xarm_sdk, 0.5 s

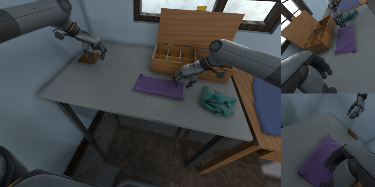R 622 -105 50, 0 6 -100, 3 100 6, 37, tips 16 20 123, 26 74 125, 6 74 125, -13 40 66. L 622 344 156, 0 0 -100, -51 86 0, 31, tips 17 -23 123, 26 -71 125, 6 -71 125, -13 -41 66. Base. Head 12 49. Camera 127 16 508, 65 13 -75, 20 -98 0
right.set_servo_cartesian([621.7, -104.9, 50.4, 176.4, 0.0, 178.1])
right.set_gripper_position(332)
right.move_thumb(16.4, 19.8, 123.4)
right.move_index(26.0, 73.9, 124.8)
right.move_middle(5.6, 73.7, 124.8)
right.move_ring(-13.1, 40.1, 66.4)
left.set_servo_cartesian([622.1, 344.1, 155.5, 179.8, -0.2, -149.4])
left.set_gripper_position(274)
left.move_thumb(16.7, -23.2, 123.5)
left.move_index(25.7, -70.6, 124.9)
left.move_middle(5.6, -70.7, 124.6)
left.move_ring(-13.1, -40.5, 66.2)
base.move(0.0, 0.0, 0.0)
head.move(11.6, 48.7)

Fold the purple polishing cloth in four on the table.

right.set_servo_cartesian([625.7, -106.2, 24.6, 176.4, 0.1, 178.0])
right.set_gripper_position(334)
right.move_thumb(16.5, 20.2, 123.4)
right.move_index(25.8, 73.1, 124.8)
right.move_middle(5.6, 73.8, 124.8)
right.move_ring(-13.4, 39.8, 66.9)
left.set_servo_cartesian([622.2, 344.0, 155.5, 179.8, -0.2, -149.4])
left.move_thumb(16.8, -23.1, 123.5)
left.move_index(25.5, -70.3, 124.8)
left.move_middle(5.6, -70.0, 124.5)
left.move_ring(-13.5, -40.5, 66.3)
head.move(11.6, 48.6)
